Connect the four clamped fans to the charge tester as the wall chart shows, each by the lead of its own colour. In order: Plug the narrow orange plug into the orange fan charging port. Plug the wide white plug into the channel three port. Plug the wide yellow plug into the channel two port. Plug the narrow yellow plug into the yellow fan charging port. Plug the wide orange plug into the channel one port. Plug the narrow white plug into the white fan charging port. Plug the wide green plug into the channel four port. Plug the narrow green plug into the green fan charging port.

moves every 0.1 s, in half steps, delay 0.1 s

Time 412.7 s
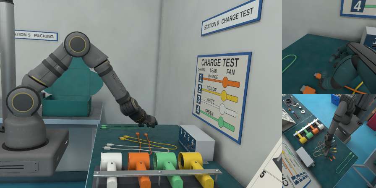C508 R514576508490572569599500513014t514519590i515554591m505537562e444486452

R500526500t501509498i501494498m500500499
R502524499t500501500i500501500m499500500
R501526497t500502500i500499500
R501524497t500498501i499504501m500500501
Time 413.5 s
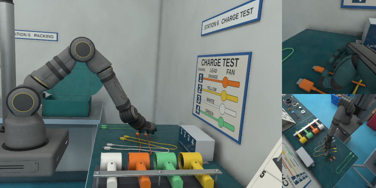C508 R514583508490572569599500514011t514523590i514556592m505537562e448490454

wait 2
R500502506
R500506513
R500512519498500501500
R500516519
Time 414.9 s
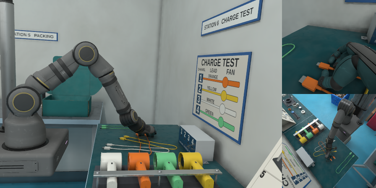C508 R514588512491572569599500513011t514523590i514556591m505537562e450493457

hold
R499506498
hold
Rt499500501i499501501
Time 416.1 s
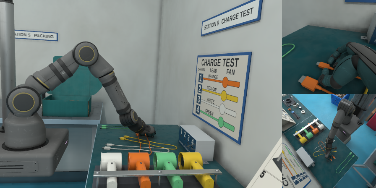C508 R514588512491572569599500513005t516526591i516552592m505537562e450493457

Rt499502500i500495500
Rt499502500i500495500
Rt499500499i500498499
Rt499503498i500496498m500500498
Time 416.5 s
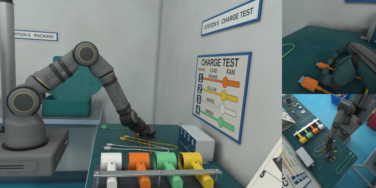C508 R514588512491572569599500513003t515527591i515548592m505537562e450493457

Rt500506497i501494497m500500497
R497506499
Rm500500497
Rt500506498m500500497
hold
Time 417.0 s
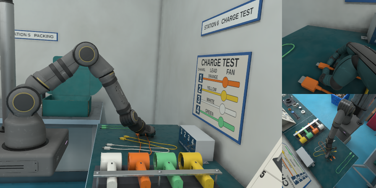C508 R514588512491572569599500513002t516527590i516548591m505537558e450493457

R497504499
R497502499m500500497
R497498499
R497492499
R500484500i501494497m500500498
R500476500t500504498i501495498m500501498
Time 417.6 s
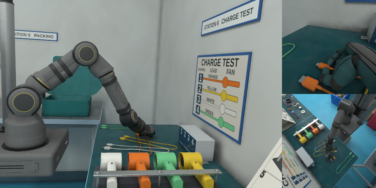C508 R514588512490572568599500513002t515527590i515548592m506537555e449492457

R502474499t500502499i501497499m500501499
R499476498m500500501
R499482498m500500502
hold
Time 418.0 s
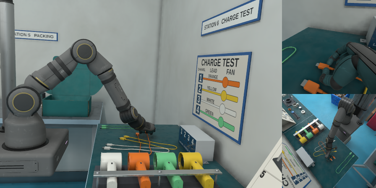C508 R514584512490572568599500513003t515527590i516548592m506538553e448491456

R502494499
hold
hold
hold
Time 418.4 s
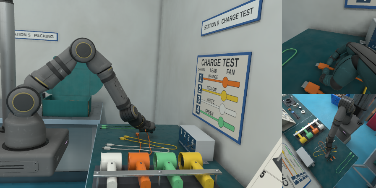C508 R514583512490572568599500513003t515527590i516548592m505538555e447490455

R499486498t500504499i500496498m500499501
R501470496499500498500t500504498m500499500
R502450482496496495500t500505498i500495497m500500499e474472486
R506440462490488491500e469468477
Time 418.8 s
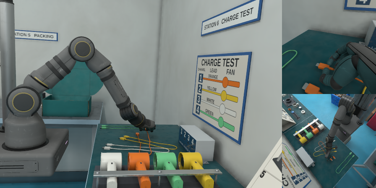C508 R514579511491573568599500514003t515527590i515548592m506537555e445488454

R510452426480476484500m500501498
R516470393468464475500
R519484366458456466500
R517488354454452459500t501506498i501494497
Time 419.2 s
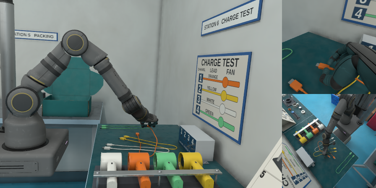C508 R516573499490581558596492527003t515527590i515548592m506538553e442484450

R513482349453452455500
R508474351451452451500i501493497
R502464353451454449500t501508497i502492496
R497456357450456447500t501509496i502491495
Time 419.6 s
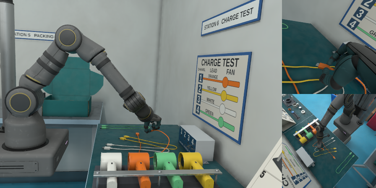C508 R518571475501594533581479555003t515527591i515548592m506538553e440482444

R489450360451456445500
R484448362451456445500t501511495i501490493
R476450364453454444500
R470456366455452444500
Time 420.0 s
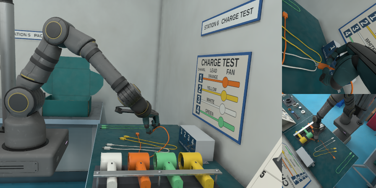C508 R518563451527596510557476579002t515528590i518547592m506538553e433477439

R465464368459448442500
R460474368461446444500
R456486367468444443500
R453500370473442448500
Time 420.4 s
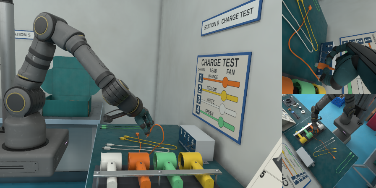C508 R513557429555584502524483596002t515528591i519547592m506538553e428475433

R457516384480448454500
R466530402486458465500t503511495i498490494
R481542433492472477500
R490546459t504507496i498492495m500500499
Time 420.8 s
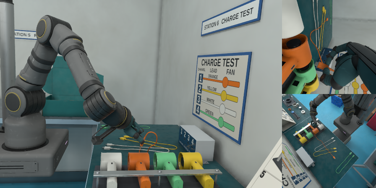C508 R507559411572568511493491599002t515528591i519547592m506538553e433479426

R498540482t503505497i498495497
R499528492
Ri499496498
Rt500506497
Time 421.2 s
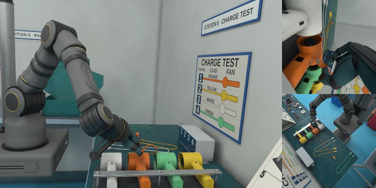C508 R507565408574566514488492599003t517527591i516547592m506538552e439483421

hold
hold
hold
hold
R501500502
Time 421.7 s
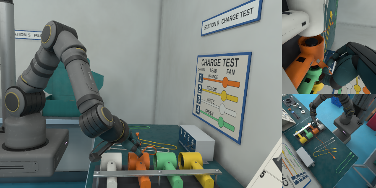C508 R507565408574566514489492599003t516527591i515547592m506538552e439483421

hold
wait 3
R500494500
R500488500
R500480500
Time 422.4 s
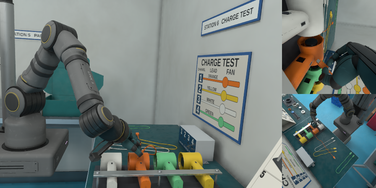C508 R507565408574566514489492599003t516527591i515547592m506538552e439483421

R502474499
R502474499
R502478499
R501486502
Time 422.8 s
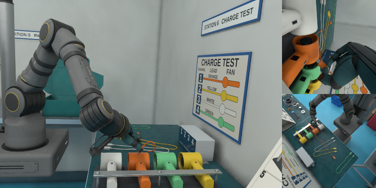C508 R507561408574566514489492599003t516527591i515547592m506538552e437482422

hold
hold
hold
R502488499
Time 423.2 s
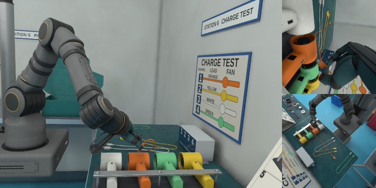C508 R507560408574566514489492599003t516527591i515547592m506538552e436481422

R505476502499498498500
R520464514497492499500
R538460531495482498500
R553468549489464504500
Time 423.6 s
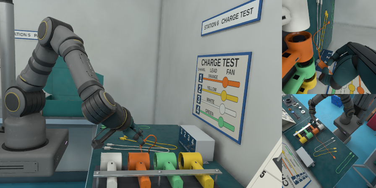C508 R509555410574566516485494599003t516527591i515547592m506538552e436480424

R558482563482448508500
R546498566476436517500
R532510567469428521500t499506497i501495497
R517518562467426526500t499507496i501494496
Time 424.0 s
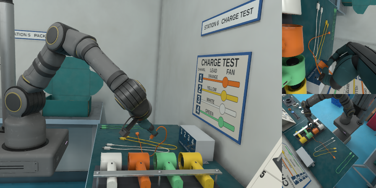C508 R516554420564572528459501591003t516527591i515547592m506538552e441484425

R506522559463424528500t500508496i502493496
R498524556460424526500t501509495i502492495
R494526555460424525500t501511495i502491495
R489528555457424523500i501490494
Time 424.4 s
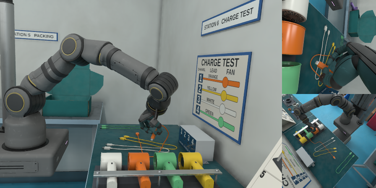C508 R516558429539586534424509564002t516527591i517547592m506538552e450491429

R487530555457424521500t500510496i500491495
R483532555457424517500t500506497i499494496
R481534555457422515500t501508496i501493496e519530585
R479534554458420513500t501505497i501496498e506526604
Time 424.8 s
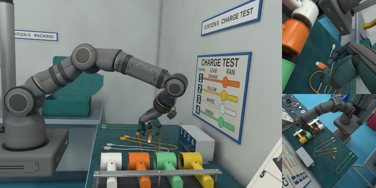C508 R512564439514597521402510518003t516527591i516547592m506538552e457499441

R477534555458420508500t501506497e496522618
R475536555460420506500t500507497i500494497e476518627
R473536556462418500500t500508496i500493496e461514630
R472536554463418498500t500509495i501492495e443516634
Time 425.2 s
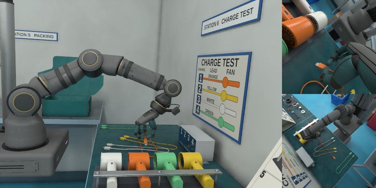C508 R508570447505600503404505472003t516527591i515547592m506538552e455502461

R473536550467422497500t501510495i502491495e431520630
R478538539473434497500t501511494i502490494e436522607
R483540529482452496500e449524579
R489542517489472498500t500509495i500492495e468530554
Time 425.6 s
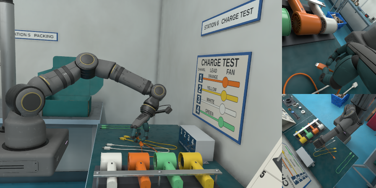C508 R504577454509599489422500437002t516527591i518547592m506538552e445505479

R494544506t500506497i499495497e485536537
R498542501t500505497i499496497e497538527
R500538500500498500500e500532519
R499530498e501528515
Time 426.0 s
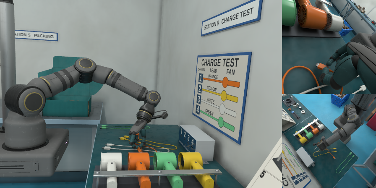C508 R504583455510599487426499432003t516527591i515547592m506538552e443511484

R501522497t500505498e500522511
R501516497e500522511
R502510499e499516509
hold
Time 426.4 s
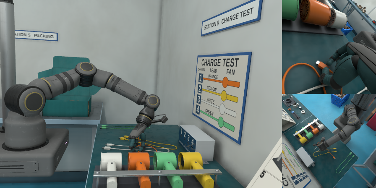C508 R504586455510599487426499432003t516527591i515547592m506538552e443514486

hold
hold
R499500498
hold
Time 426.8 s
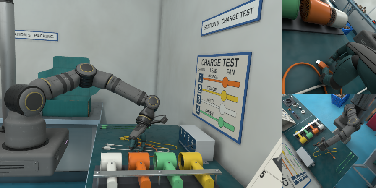C508 R504587455510599488426499432003t516527591i515547592m506538552e443515486

hold
hold
Rt500503499i500498499
Rt500499500i500500501
Ri500501500
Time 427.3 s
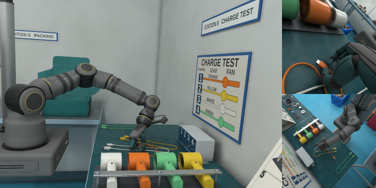C508 R504587455510599488426499432003t516527591i515548592m506538552e443515486

Rt500498500i500502500
Rt500497500i500503499
Rt500496500i500503500
Rt499495500i499507500m500499504
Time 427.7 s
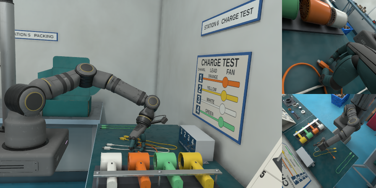C508 R504587455510599488426499432007t516524591i515550591m506538552e443515486

Rt499498500m500498506
Rm500498506
Rm500500505
Rm500501504
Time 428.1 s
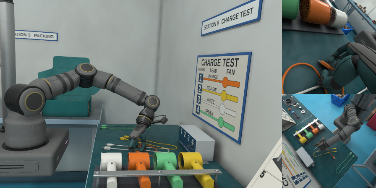C508 R504587455510599488426499432011t515522591i514556592m506536559e443515486

Rm500501503
R501496497m500500502
R501488497e495502504
R500482500496500495500e488506513
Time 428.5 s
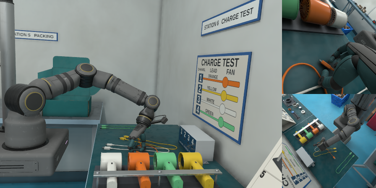C508 R504586455510599488426499432011t515522591i514556592m506536562e443515486

R497482503488502489500e475516526
R496486508479504482500e464532538
R497492510471506476500e454548545
R495496510467506471500e451562549
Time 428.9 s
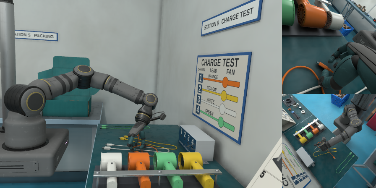C508 R504584456518596478425499434011t515522591i514556592m506536562e438519491

R496498512464506468500e452564544
R496498512464506468500e454566537
R498500511464506468500e457570530
R497500510464506470500e460570525
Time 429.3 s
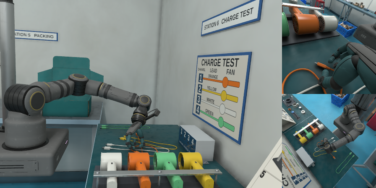C508 R503583457533585459423499437011t515522591i514556592m506536562e430529498

R497502510467506471500
R498500507476504479500
R499500503485502486500
hold
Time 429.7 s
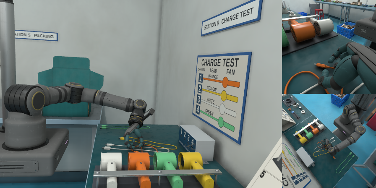C508 R503583458542574447421500439011t515522591i514556592m506536562e427537500

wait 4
R499500498
R499500496
hold
hold
hold
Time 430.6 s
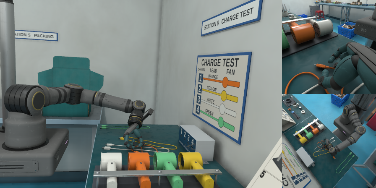C508 R503583458543572445421500439011t515522591i514556592m506536562e425538500

R501502491498496505500
R501506485493490511500
R501510478490486514500e492528501
R501514478488484515500e492536501
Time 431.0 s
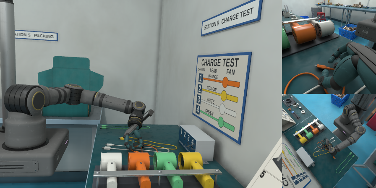C508 R503584456542572445424495436011t515522591i514556592m506536562e425539500

R501516485491488510500e489538500
R501520491
R502516495
R501512496
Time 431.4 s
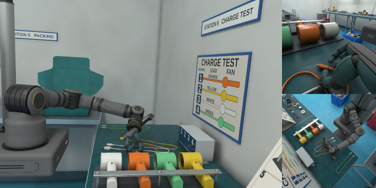C508 R503587454542571444427489432011t515522591i514556592m506536562e424544500

R501510497
R501508497501500502500t499500500
hold
Rt498500500
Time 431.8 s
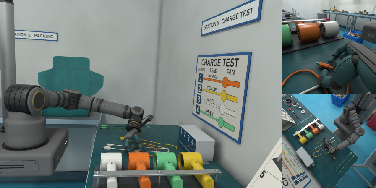C508 R503587454542571444428489432011t516522591i514556592m506536562e424545500

hold
Rt497500500
Rt499505500i501495500
hold
Ri501495500
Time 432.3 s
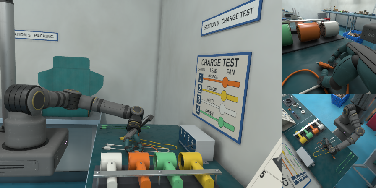C508 R503587454542572444428490432011t516523591i515555592m506536562e424544500

Ri500495500
Rt498499499i500495500
Rt498499499i500495500
Rt498501499i500499499
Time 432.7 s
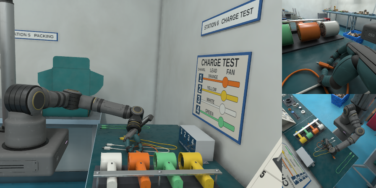C508 R503587455542572445428490432006t516524591i515549592m506536562e424544500

Rt499505499i501498498m500500499
Rt499508498i501496497m500500497
Ri501495497
R500504494t499507497m500500497
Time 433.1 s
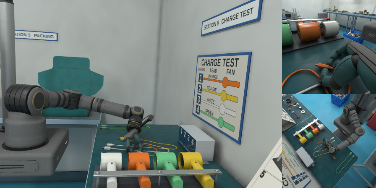C508 R503587455542572445428490432003t516525590i516545590m506536560e424544500

Rt499506498i500497499m500500497
Rt499506498
Rm500500497
Rt499506498i501496499
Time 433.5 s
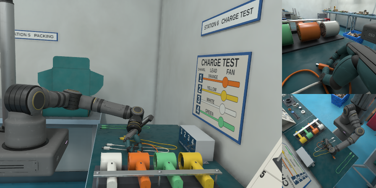C508 R503587454542572444428489432000t517528589i516544590m506536557e424544500

Rm500500497
R501502496
R501500496t499507498m500501498
R501494497i500496498
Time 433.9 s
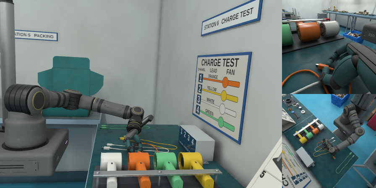C508 R503587454542572444428489432000t517528590i517543590m506536554e424544500

R501490497
R501484497
R501478497
R499474498
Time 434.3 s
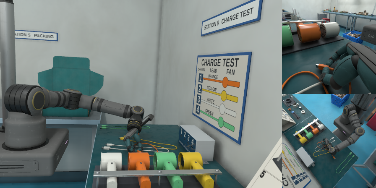C508 R503586454542572444428489432000t516528590i516544591m506537553e424543500

R499476498
R499482498
hold
hold
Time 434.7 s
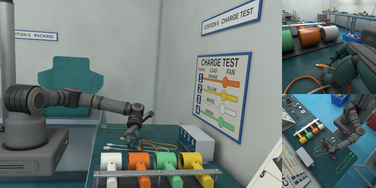C508 R503582454542572444428489432000t516529590i516544591m506537553e424542500

hold
R501498497
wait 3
R500486500t500510496i502492496
R501470497500502500500t500511495i502491495
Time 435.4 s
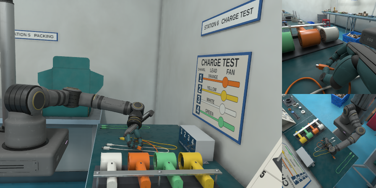C508 R503582454542572444428489432000t516529590i516544591m506537553e424542500

R504448494504510499500
R510434486508522497500i502490494
R517434475513542494500
R524442464518558492500
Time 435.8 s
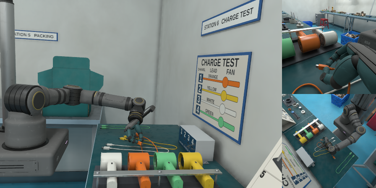C508 R503575453539572443424490435000t515529591i516544592m506537553e426538500

R529452456525570487500
R530456452531576485500
R529460450536576481500
R527464450539574478500
